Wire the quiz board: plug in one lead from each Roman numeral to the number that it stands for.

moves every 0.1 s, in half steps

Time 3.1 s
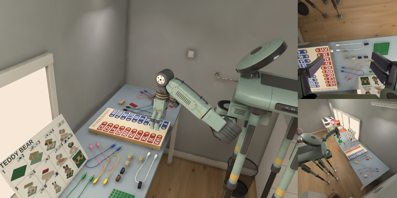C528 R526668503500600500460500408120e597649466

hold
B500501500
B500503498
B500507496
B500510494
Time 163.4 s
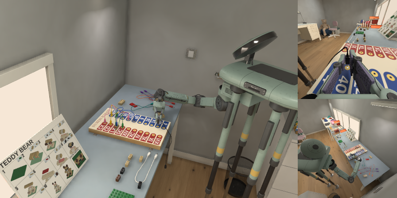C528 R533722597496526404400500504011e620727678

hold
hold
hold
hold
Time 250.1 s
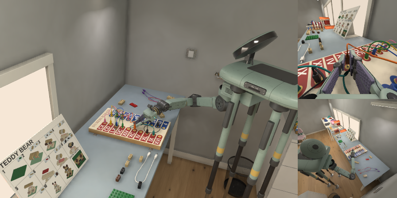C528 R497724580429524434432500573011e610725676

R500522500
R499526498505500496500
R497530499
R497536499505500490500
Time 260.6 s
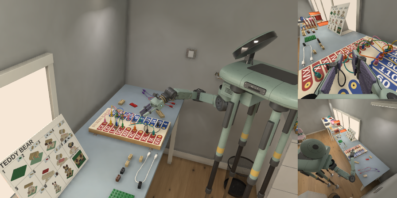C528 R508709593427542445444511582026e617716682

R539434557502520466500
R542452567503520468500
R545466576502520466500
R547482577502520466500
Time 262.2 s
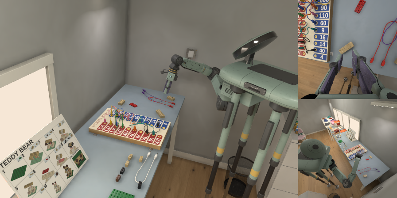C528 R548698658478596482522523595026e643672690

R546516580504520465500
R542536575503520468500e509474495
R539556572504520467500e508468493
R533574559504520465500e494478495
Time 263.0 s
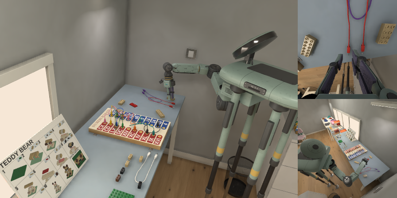C528 R560723680520597485554501584026e639665689

R501538504503506489500e480496498
R500524500e496506501
R500512500
R500504500
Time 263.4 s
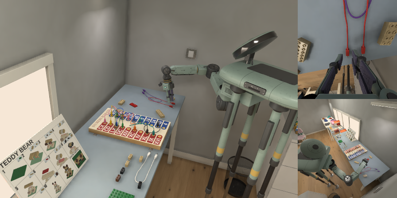C528 R560728680523596486555499583026e636665689

hold
hold
R500522500
R502544499501498502500
R502548499
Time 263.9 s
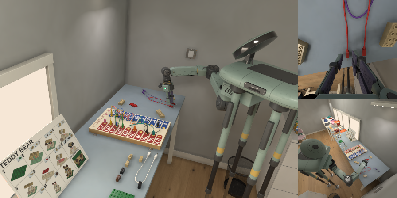C528 R560732680522596486555499584026e636667689

R500536500
R500524500
R499512498
hold
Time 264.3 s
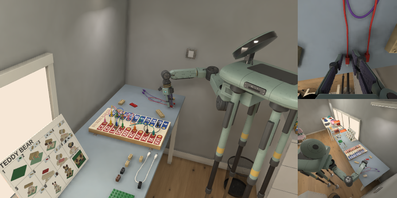C528 R560738680522597486555500584026e636670690

R500502500
R500502500498498501474
hold
R500502500500500500500
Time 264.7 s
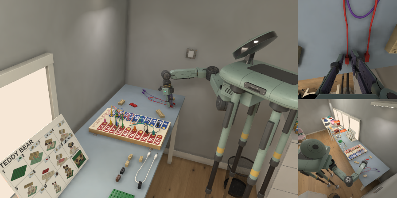C528 R560738680522597486554500584018e637670690

hold
hold
hold
hold
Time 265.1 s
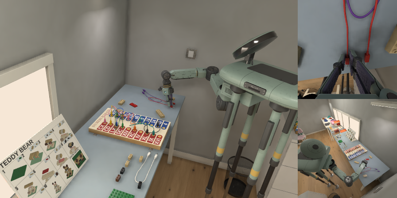C528 R560738680522597486554500584011e636670690

hold
hold
hold
R500486500
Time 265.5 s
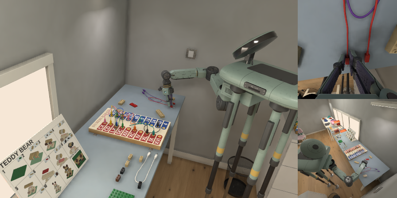C528 R560738680522597486554500584011e636670690

R500470500
R500448500501498502500
R500430500502496506500
R499410503505492511500
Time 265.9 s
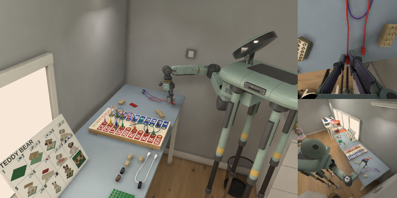C528 R560726680519597488552500585011e638665689

R499398503510488518500
R494398506514484525500
R492406509515482529500
R490414514513482529500
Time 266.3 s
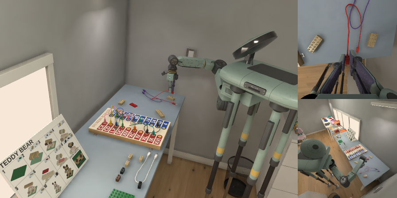C528 R559705681502600499542500591011e646655686

R488420514511482530500
R484420517511480530500
R483422518512480532500
R483422520510480532500
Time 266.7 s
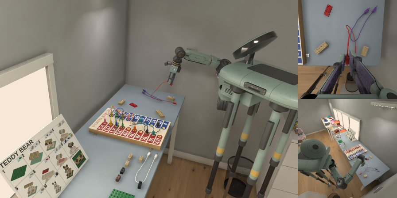C528 R555688685479597507528500596011e654652684

R483422520508480533500
R481422521506480534500
R481424521506480534500
R482424522504482534500
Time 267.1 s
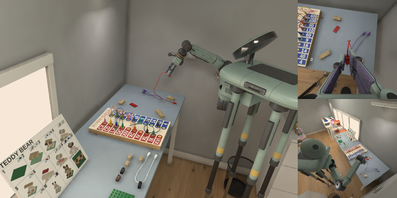C528 R552671689455589506514500599011e660655684

R482426522502482535500
R482428522502480535500
R482428522502480535500
R482430522500480534500
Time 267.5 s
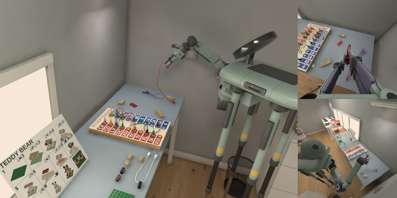C528 R548655694434575500499500600011e662661686

R481432521498480534500
R481434521496482535500
R484434522496482535500
R481434521496480535500
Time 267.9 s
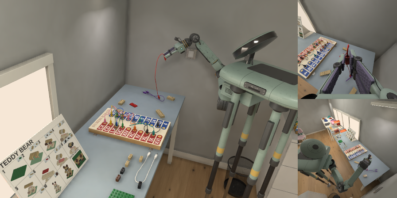C528 R544641699418556487485500599011e659668688

R482434522494480533500
R480432523492482534500
R478426524491482532500
R476422522492484528500
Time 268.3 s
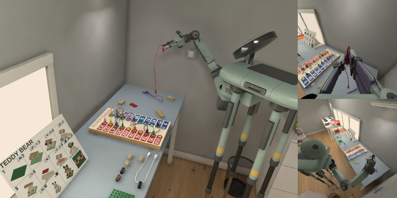C528 R540626704410535472471501596011e649672690

R476422522494488521500
R479428519496494514500
R482436516499498509500
R485450513
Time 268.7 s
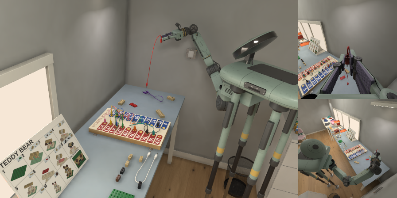C528 R536611708409526467466500594011e638663688

R490468509
R495484506
R499492503500500500500
R498496501
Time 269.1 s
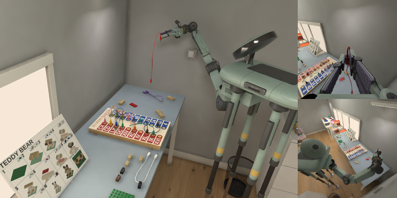C528 R535608709409526467466500594011e635659687

hold
hold
hold
hold
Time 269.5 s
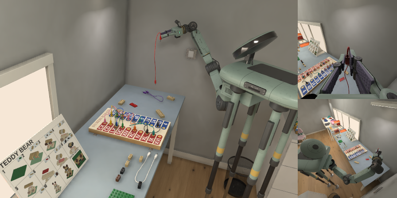C528 R535608709409526467466500594011e635658687

hold
hold
hold
hold
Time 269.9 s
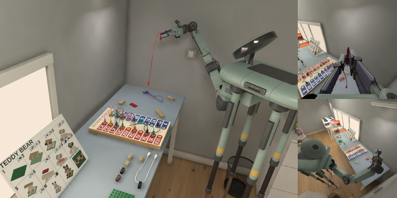C528 R535608709409526467466500594011e635658687

hold
hold
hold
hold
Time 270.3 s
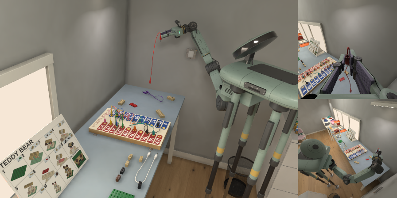C528 R535608709409526467466500594011e635658687

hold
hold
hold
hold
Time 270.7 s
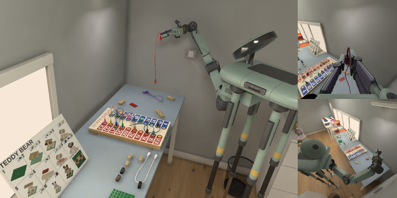C528 R535608709409526467466500594011e635658687

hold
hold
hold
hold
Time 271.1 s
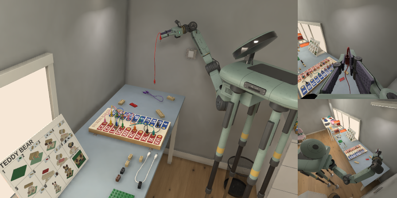C528 R535608709409526467466500594011e635658687

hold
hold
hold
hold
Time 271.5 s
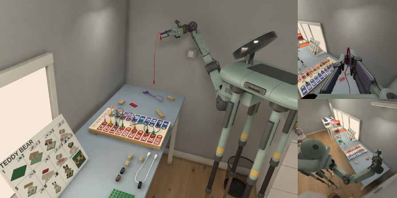C528 R535608709409526467466500594011e635658687

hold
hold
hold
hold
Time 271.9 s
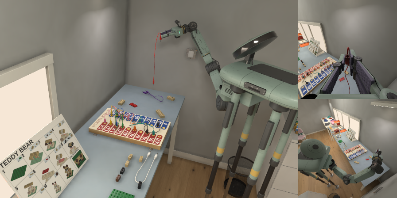C528 R535608709409526467466500594011e635658687

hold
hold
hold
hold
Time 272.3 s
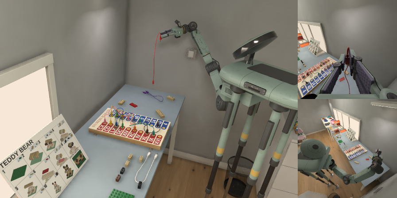C528 R535608709409526467466500594011e635658687

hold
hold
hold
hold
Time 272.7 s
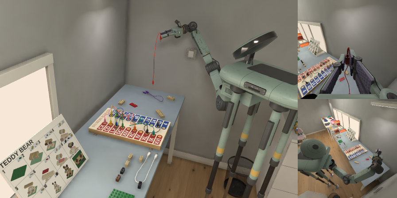C528 R535608709409526467466500594011e635658687

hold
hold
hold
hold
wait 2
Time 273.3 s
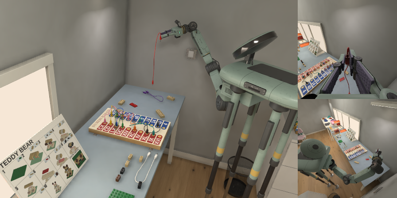C528 R535608709409526467466500594011e635658687

R496506489
R492512475
R485524459
R480532443
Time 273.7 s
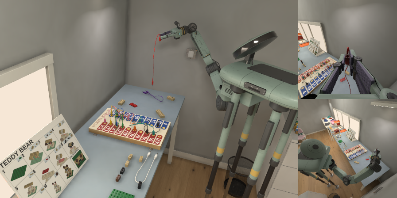C528 R533610704409526467466500594011e637662688

R472542423e512552513
R468548410
R466556406
R468560410500498500500
